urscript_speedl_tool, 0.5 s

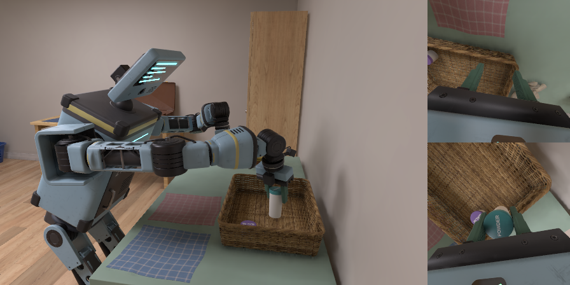R 218 433 953, 20 95 22, 75 0 -66, 46. L 60 413 1360, 15 98 -13, 24 9 97, 60. Base. Camera 622, 0 25 97, 100 -1 0

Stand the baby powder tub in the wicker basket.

speedl(in_tool([0.005, -0.009, 0.136, -0.03, 0.00, 0.12]), a=5) # right
rq_move(162) # right
speedl(in_tool([0.000, 0.000, 0.000, 0.00, 0.00, 0.00]), a=5) # left
rq_move(116) # left
set_base([0.000, 0.000, 0.000])
